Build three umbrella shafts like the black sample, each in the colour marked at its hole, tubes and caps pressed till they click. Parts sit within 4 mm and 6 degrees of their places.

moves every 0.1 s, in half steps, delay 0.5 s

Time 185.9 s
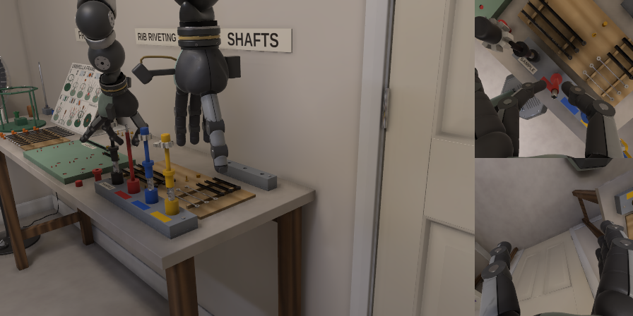C519 R486550406499600499467500594126t500425645i523574647m500574647r477574647e440437362 L428575511498592538599508486021t500521645i523398630m500481647r477397629e419454534

L477468570503502499500
L472482592
L470492603503502499500
L469498604504502500500e456490571
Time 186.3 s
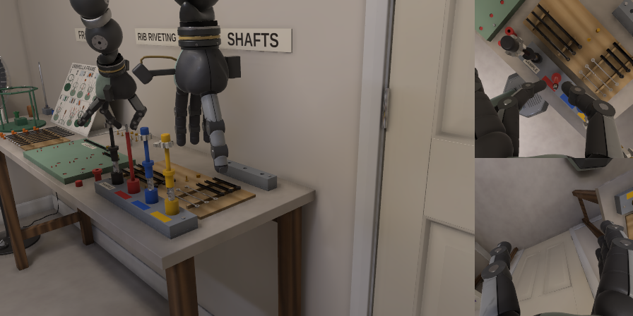C519 R486550406499600499467500594126t500425645i523574647m500574647r477574647e440437362 L428563511498592538599508486022t500521645i523398630m500481647r477397629e416446536

L467502605505502498500e452494569
L469506602505504498500e451504571
L469510602505504498500e447510571
L470512603e441510568
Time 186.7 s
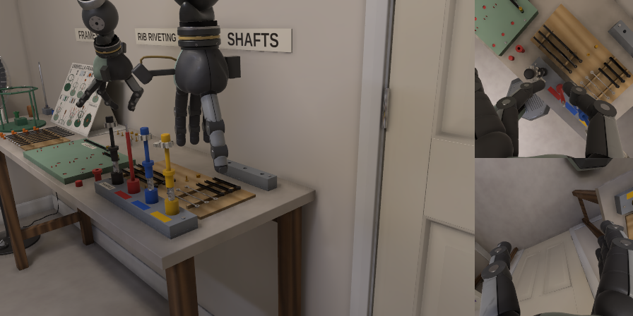C519 R486550406499600499467500594126t500425645i523574647m500574647r477574647e440437362 L424555525499592539599507485025t500522645i523398630m500479647r477397629e407438548

L471514601504502497500
L469518604505504498500
L470520603505504498500e425550577
L471520601506502497500e409568585
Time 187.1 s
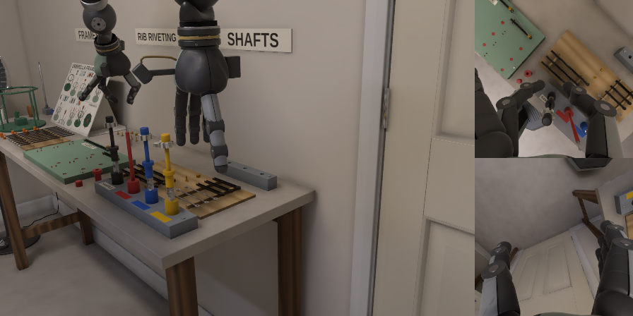C519 R486550406499600499467500594126t500425645i523574647m500574647r477574647e440437362 L417556550501591542598507483025t500522645i523398630m500479647r477397629e393438568

L470526600506502497500e398574580
L470528600505504498500e396574563
L470530600505504498500e398568548
L472532595505504498500e400566536
